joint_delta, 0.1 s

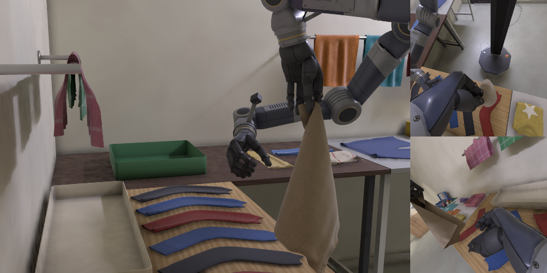R joints 49 41 -55 50 107 -77 -25, 529 -183 186, -31 85 -42, 94 35 3, 34, tips 15 22 124, 21 72 125, 4 72 125, -13 72 122, -28 74 109. L joints -1 91 -81 50 96 -109 -77, 500 20 350, 17 48 -86, 68 58 46, 0, tips 13 -41 125, 23 -49 125, 4 -49 126, -13 -47 122, -28 -49 109. Torso joints 674. Base. Camera 942 850 468, -25 -95 -19, -97 26 0

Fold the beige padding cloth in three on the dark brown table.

R490507501492504493501501t500499500i500501500m500500500r500500500 L493516470512510496434500t503480493i497511495m501507496r500500500l500500500 T499 B500500500
